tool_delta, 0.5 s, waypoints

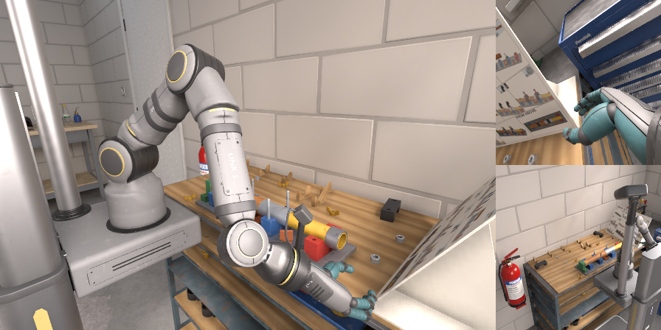R 173 320 371, 73 31 61, 43 49 -76, 35, tips 13 18 104, 17 65 105, 4 67 105. Base. Camera 411, -1 28 96, 100 4 0

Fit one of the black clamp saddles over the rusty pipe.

R513388531514481479510t500493500i500504500m500501500 B500500500
